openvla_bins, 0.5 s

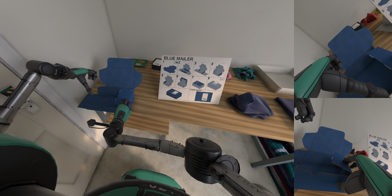R -160 69 603, -22 4 98, 40 -91 13, 64, tips 13 29 125, 23 107 124, 11 108 127, -13 103 122, -21 38 54. L -324 -78 566, 6 56 82, -31 79 -52, 89, tips 86 22 94, 23 -80 105, 5 -84 111, -13 -78 106, -32 -69 91. Base. Head 12 42. Camera 1330, -2 -67 -74

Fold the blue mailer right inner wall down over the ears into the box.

127 124 124 120 126 125 128 128 128 128 128 128 128 128 128 128 128 128 128 128 128 128 128 128 128 128 128 128 255 100 132 141 128 128 128 128 128 128 128 128 128 128 128 128 128 128 128 128 128
